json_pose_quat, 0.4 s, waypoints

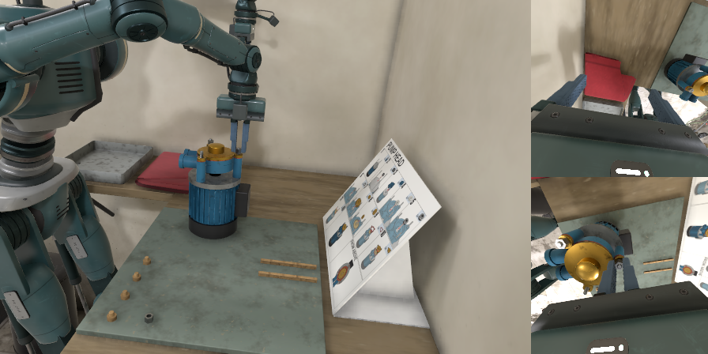R 484 38 243, 0 0 -100, 100 5 0, 13. L 440 373 396, 0 0 -100, 0 -100 0, 110. Base. Camera 602 -899 553, -5 93 -38, 99 8 8
{"right": {"position": [0.484, 0.038, 0.243], "rotation": [0.000, -0.689, -0.725, 0.003], "gripper": 0.013}, "left": {"position": [0.440, 0.373, 0.396], "rotation": [0.000, 1.000, 0.000, 0.000], "gripper": 0.110}, "base": [0.000, 0.000, 0.000]}

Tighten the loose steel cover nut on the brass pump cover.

{"right": {"position": [0.485, 0.037, 0.244], "rotation": [0.000, -0.705, -0.709, 0.002], "gripper": 0.028}}
